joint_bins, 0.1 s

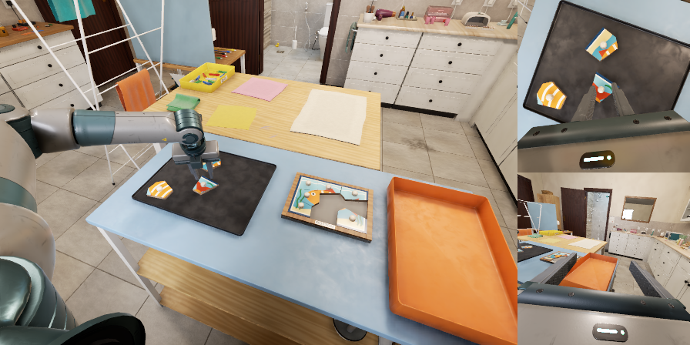R joints -44 24 66 141 112 -48 138, 339 -449 273, 93 36 -7, 36 -93 -3, 128. L joints 80 68 -95 110 -118 74 81, 591 473 66, 28 18 -94, 55 -83 0, 38. Torso joints 707. Base. Head 26 43. Camera 126 37 638, 66 32 -68, 44 -90 0

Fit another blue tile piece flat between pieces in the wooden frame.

128 128 128 128 128 128 128 255 130 127 125 127 128 127 130 75 128 128 128 128 128 128
